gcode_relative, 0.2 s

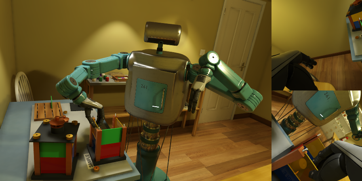R 553 -100 954, 6 24 -97, -81 57 9, 0, tips 15 39 124, 24 52 125, 6 51 125. L 379 285 1100, 0 0 -100, -100 0 0, 96, tips 15 12 123, 21 -106 124, 4 -106 125. Base. Camera 1226 361 1384, -88 -37 -29, -42 90 11

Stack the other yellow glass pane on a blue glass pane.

T1 G91 G1 X-0.8 Y-0.5 Z-5.1
